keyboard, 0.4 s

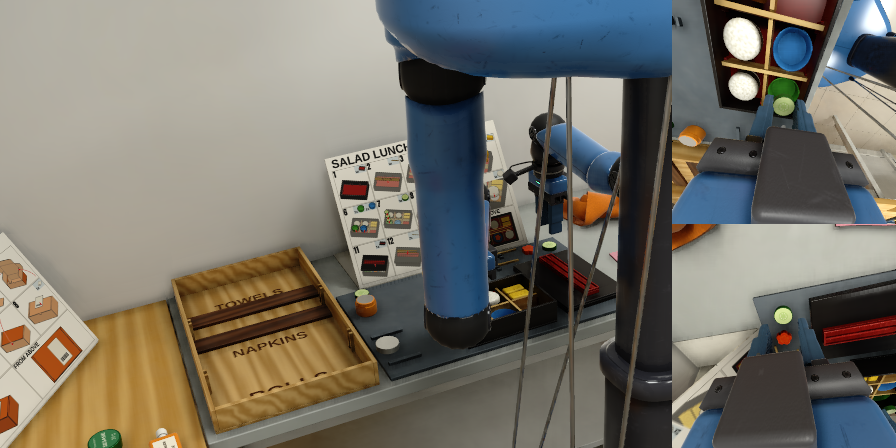R 379 841 1643, 0 100 0, 31 0 -95, 39. L 162 832 1323, 0 100 1, 33 1 -94, 30. Base. Camera 1762, -5 43 90, 99 12 0

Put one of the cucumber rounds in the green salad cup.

R> f16 L> f11 x1
